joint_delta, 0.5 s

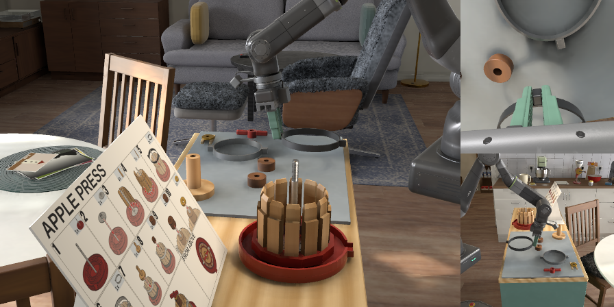R joints -36 44 82 7 64 16, 472 250 82, -21 -3 -98, 28 -96 -4, 12. Torso joints 506. Base. Camera -258 1418 561, 56 -74 -36, -80 -60 -1

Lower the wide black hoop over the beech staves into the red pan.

R420441486574549764488 B500500500
